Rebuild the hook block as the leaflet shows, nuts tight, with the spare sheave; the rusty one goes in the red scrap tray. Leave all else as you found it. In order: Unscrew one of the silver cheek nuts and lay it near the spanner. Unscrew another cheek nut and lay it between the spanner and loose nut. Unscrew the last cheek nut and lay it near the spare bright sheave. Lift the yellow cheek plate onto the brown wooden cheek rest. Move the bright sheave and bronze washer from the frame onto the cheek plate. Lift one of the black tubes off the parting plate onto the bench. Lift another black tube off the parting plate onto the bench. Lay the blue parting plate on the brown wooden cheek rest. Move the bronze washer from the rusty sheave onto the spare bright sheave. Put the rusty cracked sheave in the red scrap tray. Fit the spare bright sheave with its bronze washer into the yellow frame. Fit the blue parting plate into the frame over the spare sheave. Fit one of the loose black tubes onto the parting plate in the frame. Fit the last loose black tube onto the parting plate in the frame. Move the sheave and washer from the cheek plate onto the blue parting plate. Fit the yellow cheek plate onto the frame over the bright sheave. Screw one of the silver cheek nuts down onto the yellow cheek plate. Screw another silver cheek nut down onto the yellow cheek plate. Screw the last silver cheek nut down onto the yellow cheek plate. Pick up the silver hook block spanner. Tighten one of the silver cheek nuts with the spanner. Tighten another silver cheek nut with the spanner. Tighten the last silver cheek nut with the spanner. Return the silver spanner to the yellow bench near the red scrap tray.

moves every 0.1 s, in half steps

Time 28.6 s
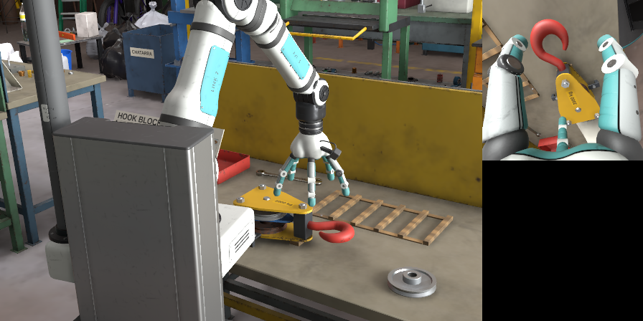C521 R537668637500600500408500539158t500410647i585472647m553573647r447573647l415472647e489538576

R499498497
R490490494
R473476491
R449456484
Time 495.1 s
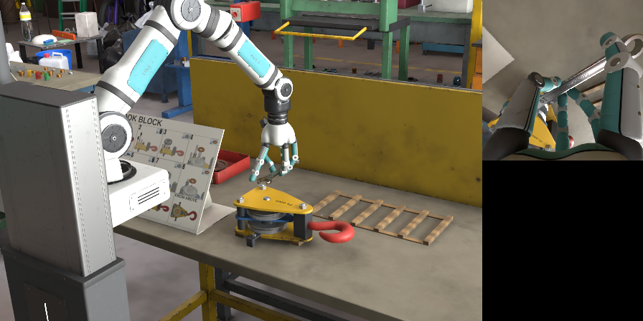C521 R519682703500600500585500448017t500483646i589471645m509513646r491513646l400467640e459554653

R502500492
R503500488
R500500488
R495498492501498498500m497487493r501488495
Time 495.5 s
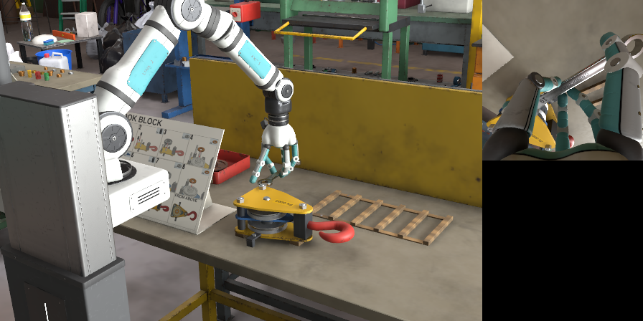C521 R519682701500600500586500448017t500483646i589471645m509513646r491513646l400467640e459554652

R488498497501494498500
R484496500500490500500
R482496503500486500500
R482496503500484500500
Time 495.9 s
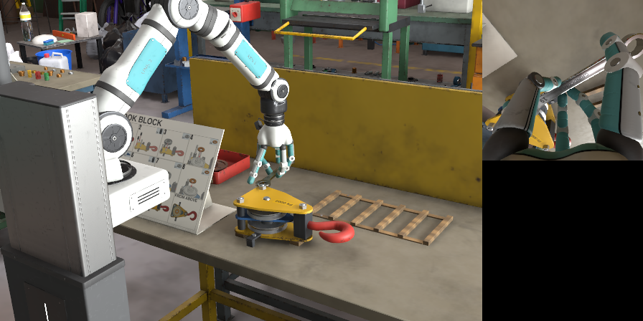C521 R516682702500600500590500456017t500483646i589471645m509513646r490513646l400467640e457553652

R480496502500480500500
R480498502500478500500
R479498504500478500500
R478498501500478500500
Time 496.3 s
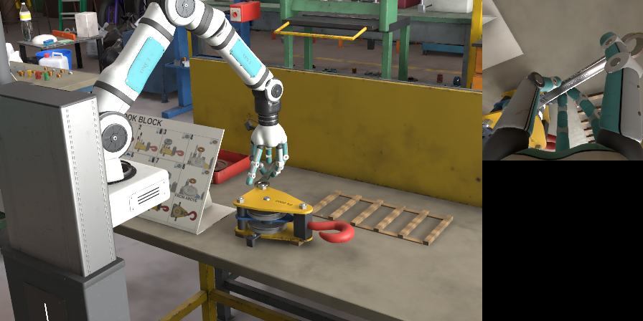C521 R512682703500600500596500471017t500483646i589471645m510513646r490513646l400467640e455551652

R479498499500478500500
R479496499502478501500
R482496499502480501500
R485498498500484500500
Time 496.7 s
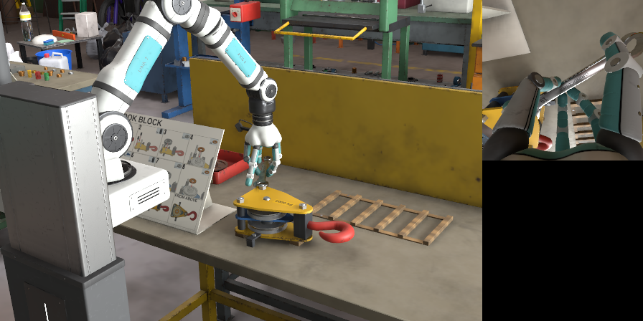C521 R508682703500600501599500486017t500483646i589471645m510513646r490513646l400467640e453550652

R493498496500490500500
R500496493500496500500
R502496489
R500498488500498500500
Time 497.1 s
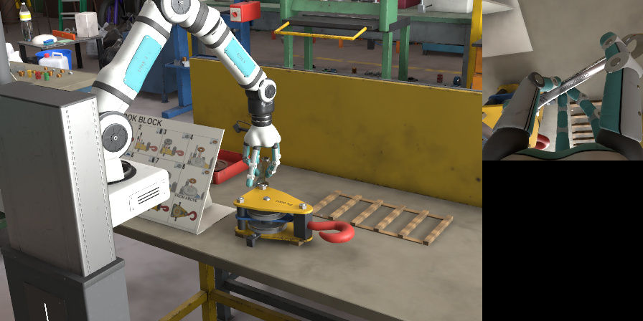C521 R508682702500600500599500490017t500483646i589471645m510513646r490513646l400467640e453549651

R500498488
R502498489500498500500
R502496489
R501496491
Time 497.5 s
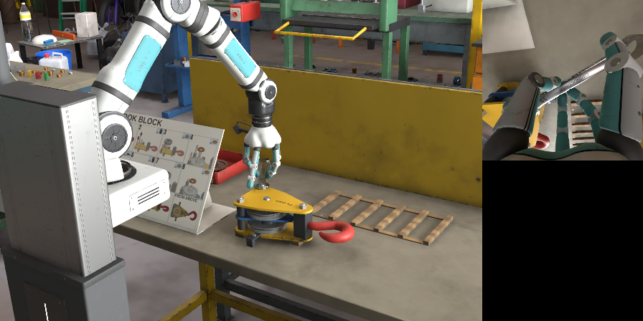C521 R508682700500600500600500491017t500483646i589471645m509513646r490513646l400467640e453549650

hold
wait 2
Ri496501501m498487493r501487494l497499497
Ri490503504
Ri490503504
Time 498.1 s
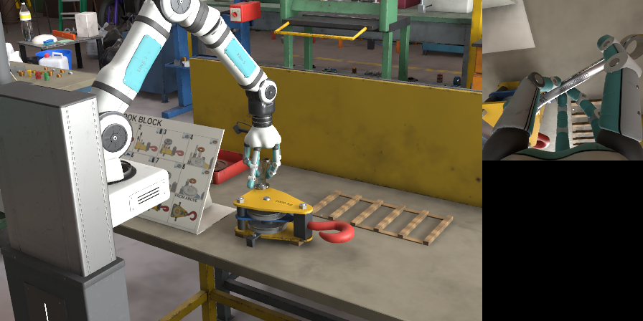C521 R508682699500600500600500491017t500482646i583473647m510513646r490513646l401468641e453549650

Ri490503503
Ri493503502l496499497
Ri494502501
Ri495502501l496499497
hold
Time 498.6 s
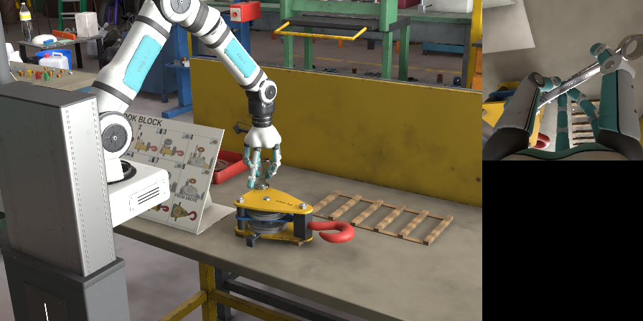C521 R508682699500600500600500491017t500482646i573476650m510513646r490513646l401468641e453549650

hold
Ri495502500
Ri492503501
Ri492503501
Ri493502501
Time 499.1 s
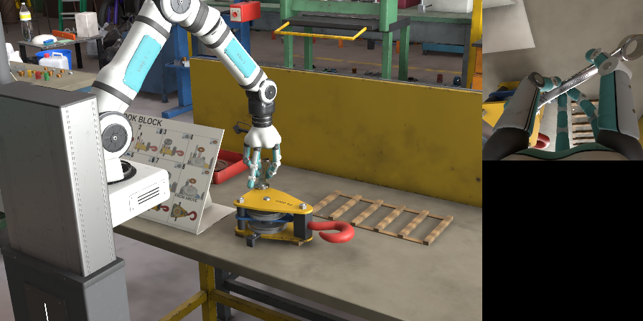C521 R508682699500600500600500491017t500482646i565479651m510513646r490513646l401468641e453549650

Ri495501500
Ri496501500
Ri497501499
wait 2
R502498497500504500500i494502499l494498495
R507498497500508500500
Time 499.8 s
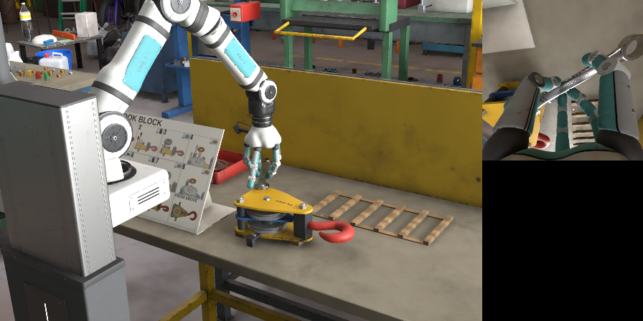C521 R508682699500600500599500490017t500483646i558481650m510513646r490513646l401468641e453549650

R507498497500510500500i494502498
R504496498500510500500i494502498l494498495
R507496497500510500500i494503498l494498495
R512498496500514500500i493506498
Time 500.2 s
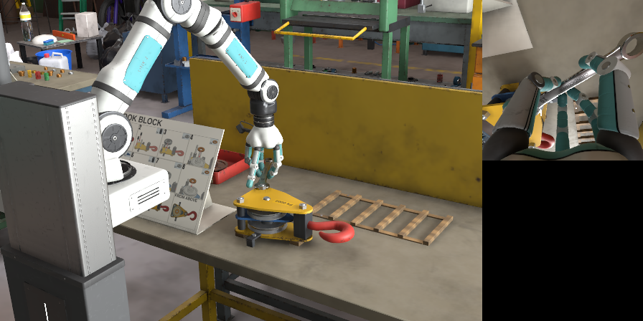C521 R509682699500600500599500483017t500482646i552481648m510513646r490513646l400467640e454549650

R516498496500520500500
R517496494501524498500
R520496493501526498500i497504499l494498495
R522498490500528500500i495507499
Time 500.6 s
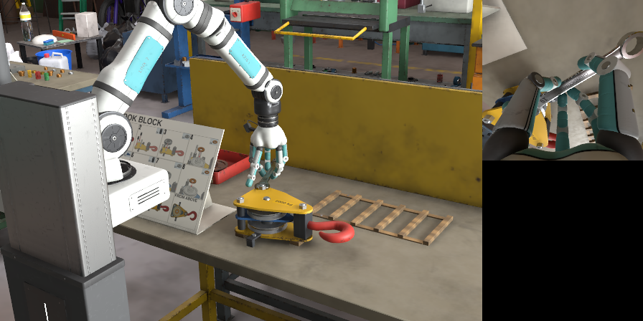C521 R513682699500600500595500468017t500483646i551481647m510513646r490513646l399467639e455550650

R523498488502532501500i493510498l494498495
R524496487501534498500i491514497l494498495
R525496485501534498500i489516497l494498495
R524498484500536500500i488517497
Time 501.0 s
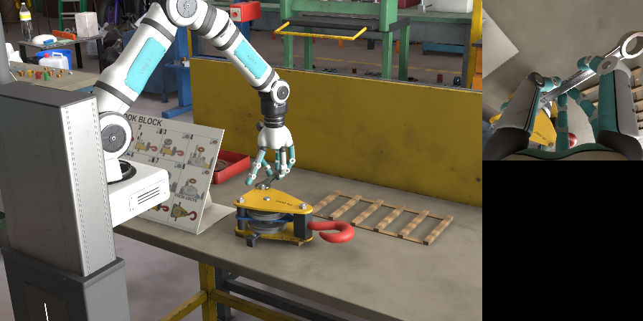C521 R517682697500600500585500448017t500483646i550481646m510513646r490513646l396466637e457551649

R525498482500536500500
R524498479501538498500
R522496478501538498500
R522496476501538498500
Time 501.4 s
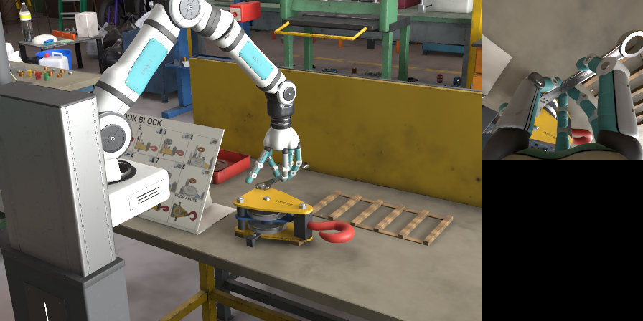C521 R521682694500600500570500428018t500483646i549481647m510513646r490514646l395466636e460552648

R520498475500538500500
R519498476500536500500
R517498475500534500500
R516498473501534498500
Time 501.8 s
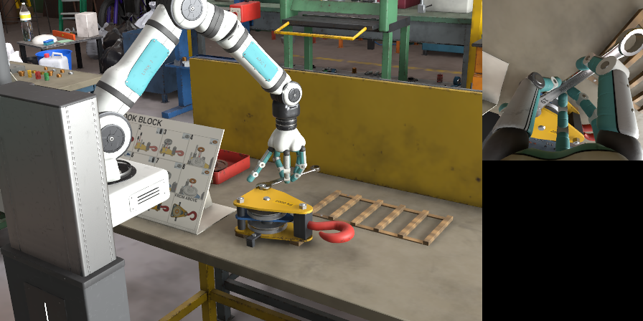C521 R525682690499600500552501414018t500483646i548480647m510513646r490514646l395466636e461553647

R514498473501532498500
R513498475498530499500
R512498477498528499500
R509498477500524500500
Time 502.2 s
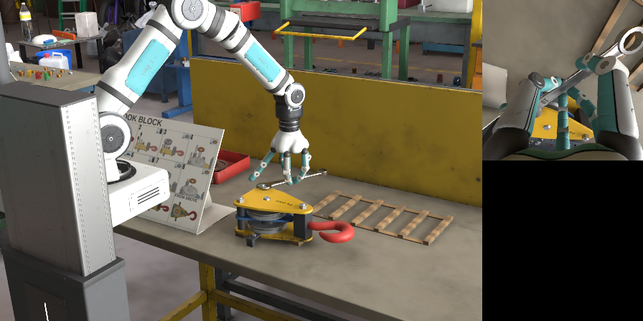C521 R527682687500600500535500406017t500483646i548479647m510512646r490514646l395466636e462552645

R507498481500516500500
hold
hold
hold
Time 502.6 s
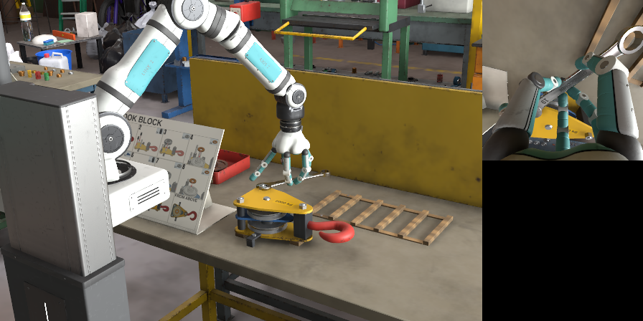C521 R527682686500600500531501405017t500483646i548479646m510512646r491514646l395466636e462552645

R504498486500512500500
R507498481500520500500
R508498475498526499500
R509498470498530499500
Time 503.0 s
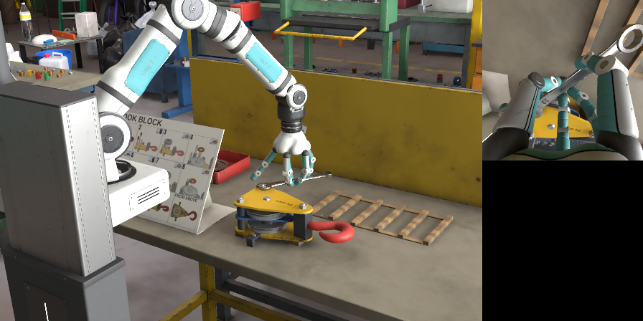C521 R528682684500600500520500402018t500483646i547478646m510512646r491514646l395466636e462552644

R508498467500534500500
R507498465500534500500
R506498466498534499500
R503498467498532499500
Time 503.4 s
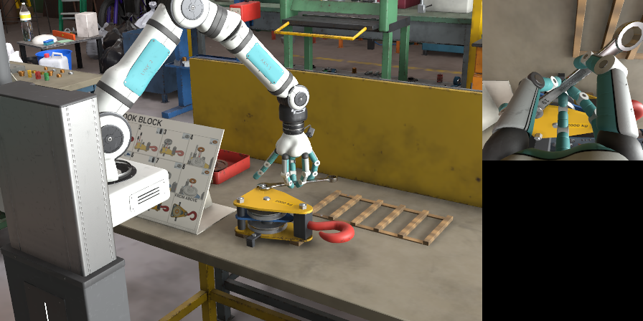C521 R529682680500600501501501400017t500482646i547476646m511511645r491514646l395466636e462551642

R502498469500528500500
R501498471499524502500
R500498477497518501500
hold
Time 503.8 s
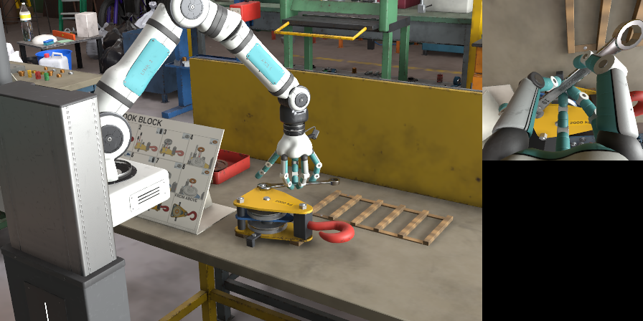C521 R529682678500600501490501400017t500482646i547475646m511511645r491514646l395466636e462551641

R500498484
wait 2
R500498484500510500500
hold
R500498481497510501500
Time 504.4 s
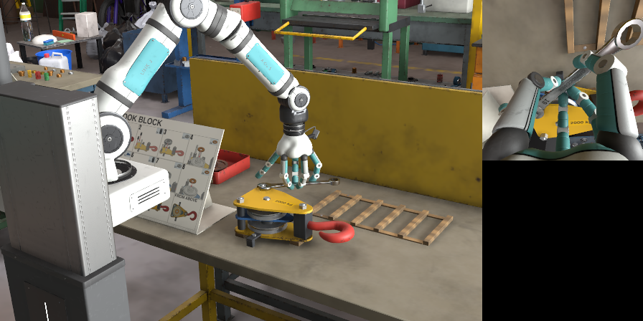C521 R529682678500600501489501401017t500482646i546475646m511511645r491514646l395466636e462551641

R500498481497512501500
hold
hold
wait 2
R500498481500510500500
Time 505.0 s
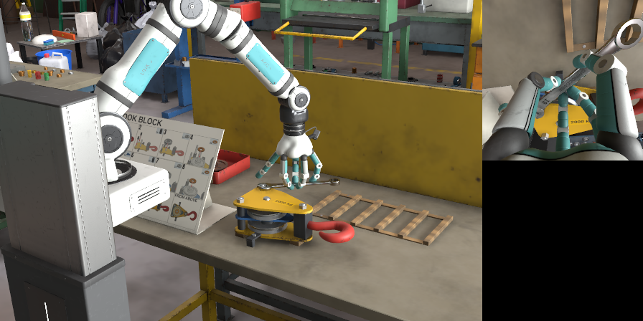C521 R529682678500600501487501401017t500482646i546475646m511511645r491514646l394466636e462551641

R501498479500512500500
R501498479497512501500
hold
hold
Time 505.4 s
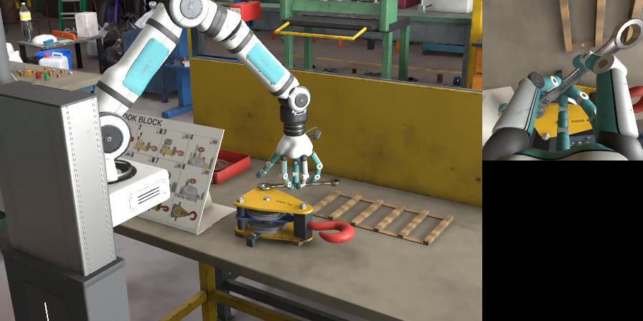C521 R529682677500600501484501401017t500482647i546475646m511511645r491514646l394466636e462551640

hold
R499500483500510500500
R500500481
R500498481497510501500
R498498480497512501500
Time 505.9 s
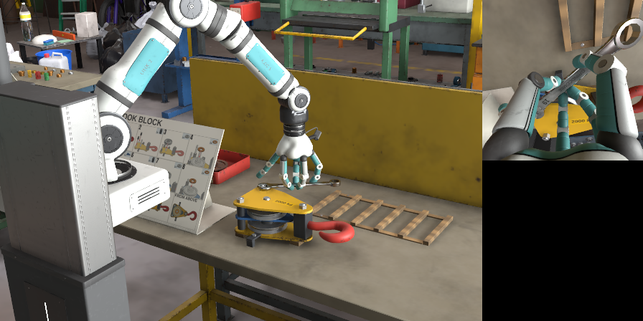C521 R529682677500600501483501401017t500482647i546474646m511511645r491514646l394466636e462550640

hold
hold
hold
R500500481
R500500481499510502500
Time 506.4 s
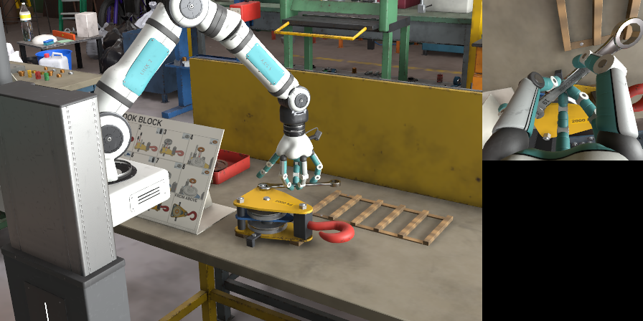C521 R529682676500600501481501402017t500482647i546474646m511511645r491514646l394466635e462550640

R498498480499512502500
R499498478497512501500
hold
hold
hold
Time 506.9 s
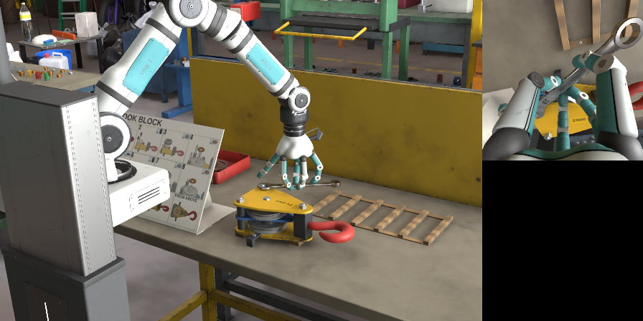C521 R529682676500600501479501402017t500482647i546474646m511511645r491514646l394466635e462550640

R498500480500510500500
R498500480500512500500
R498500480497512501500
R498500480497512501500
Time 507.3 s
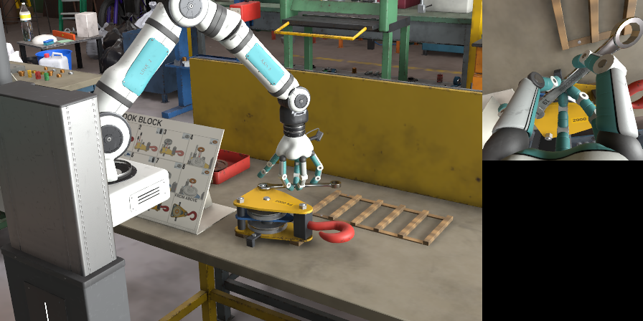C521 R529682675500600501477501403017t500482647i546474646m511511645r491514646l394466635e462550640

hold
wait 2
R498498480
R498498480499510502500
R496500479499512502500
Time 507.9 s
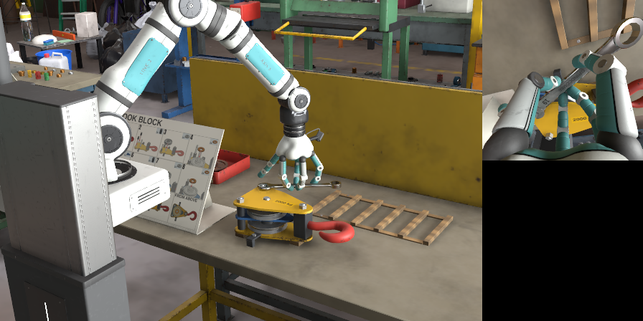C521 R529682675500600501475501403017t500482647i546474646m511511645r491514646l394466635e462550639

R498500480497512501500
hold
hold
R497500482
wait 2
R498500485499500502500
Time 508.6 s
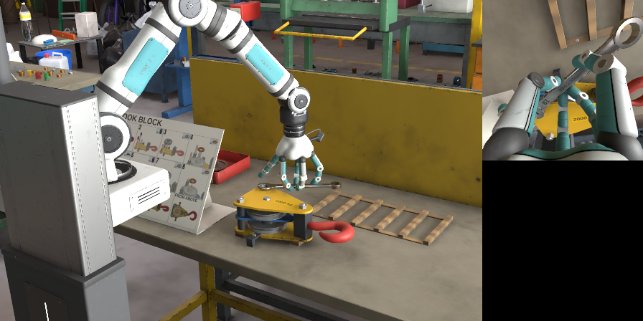C521 R529682675500600501473501404017t500482647i546474646m511511645r491514646l394466635e462550639

R498500487499492502500
R498500492497488501500
R499500495497486501500
R499500495500486500500
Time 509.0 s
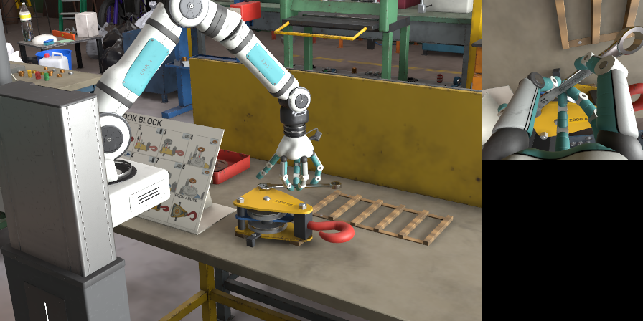C521 R529682675500600501485501401017t500482646i547479647m509512645r490513646l394466635e462550640

R498500496500486500500
R498500499497488501500
R497500501497490501500
R497500501
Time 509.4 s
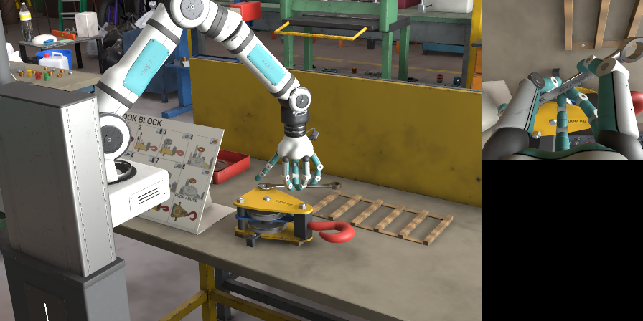C521 R530682675500600500496500400018t500483646i548485647m508514646r489513646l394466635e463551640

R497498501500500500500l499500499
hold
hold
R497498498t500501500i517500503m501498500r503499499l492497493
Rt500507496i561479486m498494497r506494496l494498495
